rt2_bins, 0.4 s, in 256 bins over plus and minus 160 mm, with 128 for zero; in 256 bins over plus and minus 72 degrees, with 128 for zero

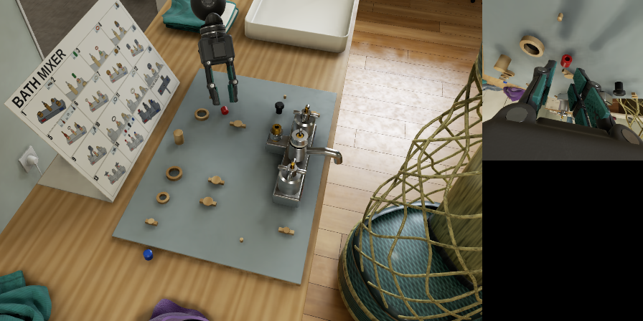R 653 -319 64, 3 67 -74, -100 3 -1, 32. Camera 845 461 797, -18 -60 -78, -96 29 0

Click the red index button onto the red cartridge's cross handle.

0 128 132 132 98 129 128 182
